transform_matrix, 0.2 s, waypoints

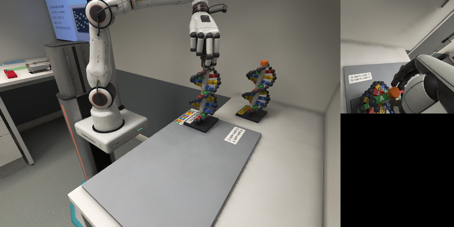R 501 230 1200, -1 -1 -100, 67 -75 0, 32, tips 18 39 177, 34 91 178, 9 93 178, -14 61 79, -31 60 72. Base. Camera 819 -453 1373, -52 70 -48, 80 59 -1
matrix: 0.746 0.666 -0.009 0.501 0.666 -0.746 -0.009 0.230 -0.013 0.000 -1.000 1.200; gripper: 0.032; thumb: 0.018 0.039 0.177; index: 0.034 0.091 0.178; middle: 0.009 0.093 0.178; ring: -0.014 0.061 0.079; little: -0.031 0.060 0.072
base: 0.000 0.000 0.000

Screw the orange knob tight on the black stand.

matrix: 0.592 0.806 -0.004 0.500 0.806 -0.592 0.002 0.230 -0.001 -0.004 -1.000 1.201; gripper: 0.034; thumb: 0.019 0.038 0.177; index: 0.034 0.093 0.178; ring: -0.014 0.060 0.083; little: -0.031 0.058 0.075
